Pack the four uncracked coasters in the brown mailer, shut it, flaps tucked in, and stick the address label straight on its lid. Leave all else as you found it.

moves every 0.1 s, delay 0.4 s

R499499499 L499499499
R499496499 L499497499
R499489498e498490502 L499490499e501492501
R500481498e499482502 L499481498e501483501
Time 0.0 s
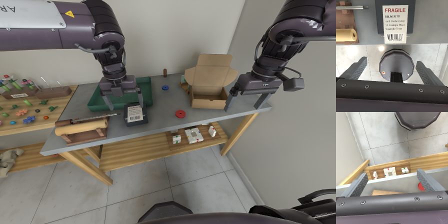C545 R568572324500600500401500487110e601497255 L457580334500600500599500513110e416501271

R500477498e498478502 L500476498e501479501
R499478498e498479503 L500478498e502480502
R499481499e499480504 L499482499e501481502
R499488500e500485504 L499489499e500487503
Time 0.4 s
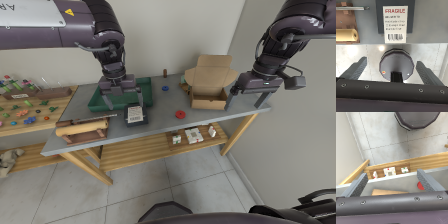C545 R568571323500600500401500487110e601498254 L457579334500600500599500513110e416502270

hold
L499500499
hold
hold
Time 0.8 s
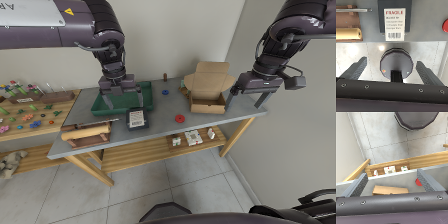C545 R568571324500600500401500487110e601497255 L457579334500600500599500513110e416502270

hold
R496500491
R492500482501500501500
R488498475e504499484
R485497472e499495482
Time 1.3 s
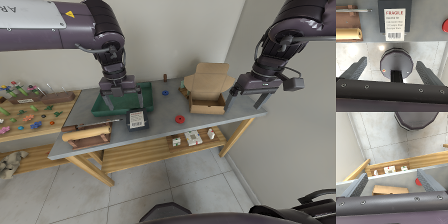C545 R568572324500600500401500487110e601497255 L457580334500600500599500513110e416501270

R486497475500500499500
R490497482499500499500
R495498491
hold
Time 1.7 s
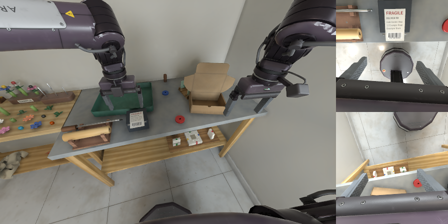C545 R565572317499600501401499487110e603497250 L457580334500600500599500513110e416501270

hold
R500499498
hold
B505496505
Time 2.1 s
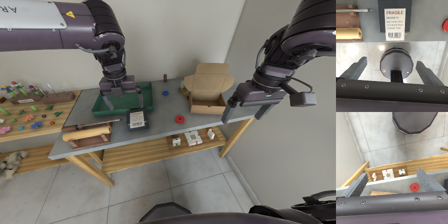C545 R561571310500600500401500487110e604497246 L457580334500600500599500513110e416501271

B513489513
B522481523
B531475531
B538470537
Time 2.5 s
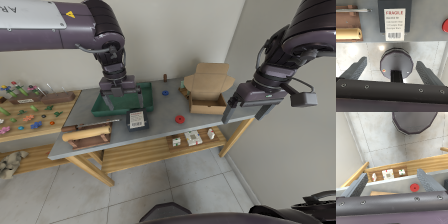C545 R561571310500600500401500487110e604497246 L457580334500600500599500513110e416501271

B544466542
B548463547
B550461550
B549461550
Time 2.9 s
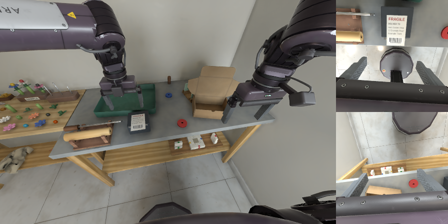C545 R561571311500600500401500487110e604497248 L457580335500600500599500513110e417502273

B548463548
B544465544
B539469539
B533474533
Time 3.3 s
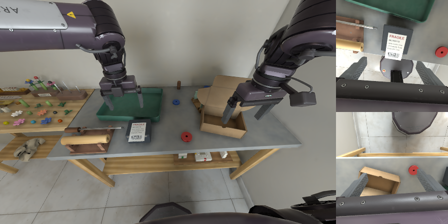C545 R561571310500600500401500487110e604497246 L457580334500600500599500513110e416501271

B525480525
B516486517
B507494507
hold
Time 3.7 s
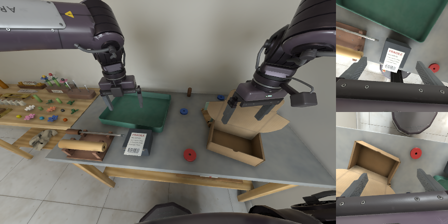C545 R561571309500600500401500487110e603497245 L457580334500600499599500513110e415501270

hold
hold
hold
hold
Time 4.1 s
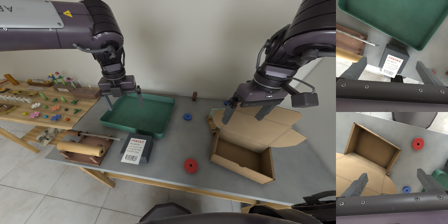C545 R561571309500600500401500487110e603497244 L457580333500600499599500513110e415501269

hold
hold
hold
R499499498500479500477
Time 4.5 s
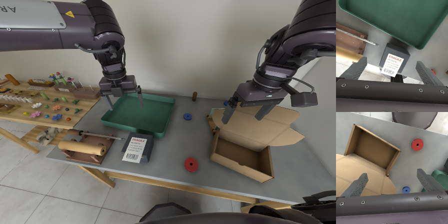C545 R561571310500600500401500487110e604497246 L457580334500600500599500513110e416501271

R499499499500457500500 L499500499
R499499500500450500500
R499500499500450500500
R500500499501450500500e499499502
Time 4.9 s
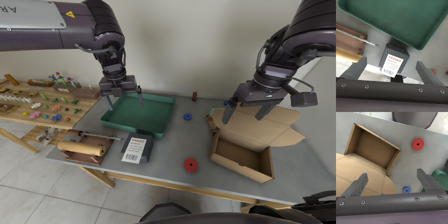C545 R561571310500600500401500487110e604497246 L457580334500600500599500513110e416501271

R500499498501450500500
R500499498500450500500
R499499499500450500500e498500503
R498499499500450500500e502503506
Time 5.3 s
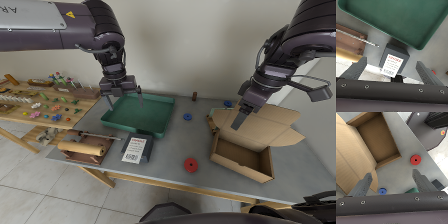C545 R561571310500600500433500426087e601495244 L457580334500600500599500513110e416501271

R499499499500450500500
R500499499501450500500e499499502
R499499498501450500500e502501504
R499499498500450500500
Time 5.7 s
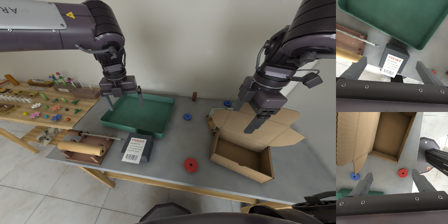C545 R561571310500600500503500400087e601495243 L457580334500600500599500513110e416501271

R500500499500450500500e498499503
R499499499500450500500e501502504
R499497500501453500500
R501487507506471502500
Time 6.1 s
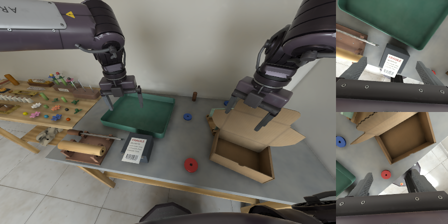C545 R561571310500600500572500430087e602495244 L457580334500600500599500513110e416501271

R502475516510490505500
R505468528513499506500
R509468538514501507500
R512477545514501506500
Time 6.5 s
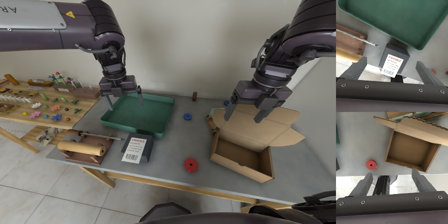C545 R561571310500600500599500490087e601495243 L457580334500600500599500513110e416501271

R516488549512501505500e510510519
R518501550510501504500e513514527
R518512548509501503500e510513527
R516523543507501501500
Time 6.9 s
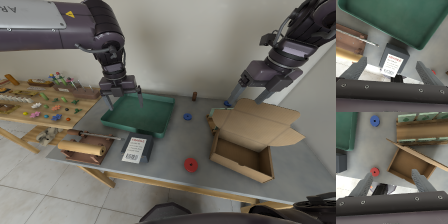C545 R563560320492598516599507507087e604497240 L457580334500600500599500513110e416501271

R514530538505502500500
R510537533503502498500
R507543527502501497500
R504547521500501496500
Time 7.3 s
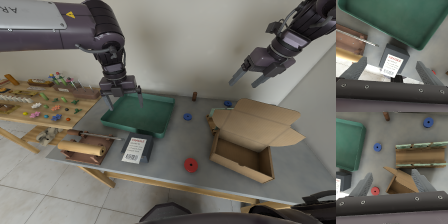C545 R571558344484593533599514508087e608501249 L457580334500600500599500513110e416501271

R501550515498502495500
R497550508496502494500
R494547502495501493500
R494536500497500495500
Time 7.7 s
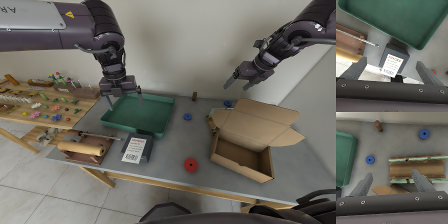C545 R577574360487592537599511507087e608505260 L457580334500600500599500513110e416501270

R495524501499500497500e496511519
R498518501e501515515
R500515502e501512512
R499508501500500500500e498506509
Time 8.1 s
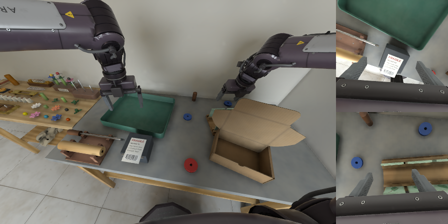C545 R576596365496595532600503504087e603507273 L457580334500600500599500513110e416501270

Re497502505
hold
hold
hold
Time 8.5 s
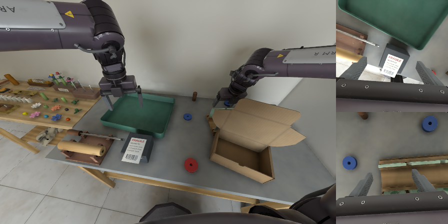C545 R576605366499595531600500504087e603512278 L457580334500600500599500513110e416501270

R500499499
R500498499
R499498498
hold
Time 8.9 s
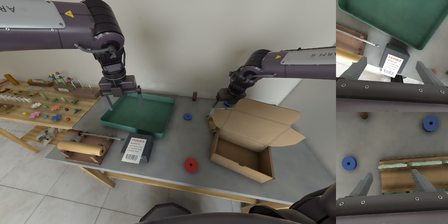C545 R575606366499595531600500504087e603512279 L457580334500600500599500513110e416501270

hold
hold
R499507503
R499516506500501500500
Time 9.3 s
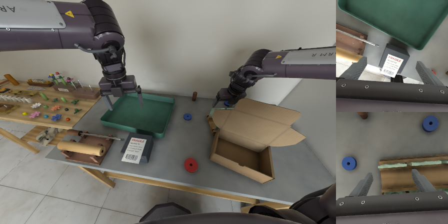C545 R575606366499595531600500504087e603512279 L457580334500600500599500513110e416501270

R499518506
R499514506
R499511504
R499510502
R499510502
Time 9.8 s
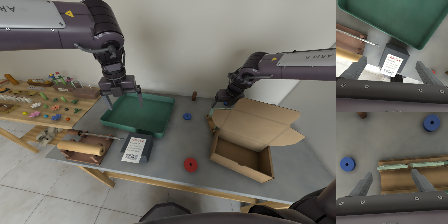C545 R575608367499595531600500504087e602513281 L457580334500600500599500513110e416501270

R500510502
hold
R499501499
hold
